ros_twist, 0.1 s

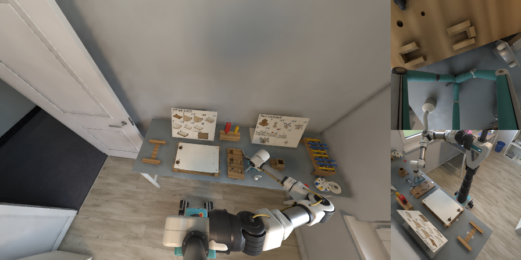R 445 -449 830, 1 0 -100, 60 -80 0, 3, tips 0 -10 167, 4 3 167, -8 6 168. Base. Camera 48 -7 1983, 57 4 -82, 6 -100 -1

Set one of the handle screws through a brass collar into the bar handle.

twist: {linear: {x: 0.000, y: 0.000, z: 0.000}, angular: {x: 0.00, y: 0.00, z: 0.00}}
gripper: {position: 0.001}
thumb: {thumb_x: 0.000, thumb_y: 0.000, thumb_z: 0.000}
index: {index_x: 0.000, index_y: 0.000, index_z: 0.000}
middle: {middle_x: 0.000, middle_y: 0.000, middle_z: 0.000}
cmd_vel: {linear: {x: 0.000, y: 0.000}, angular: {z: 0.00}}
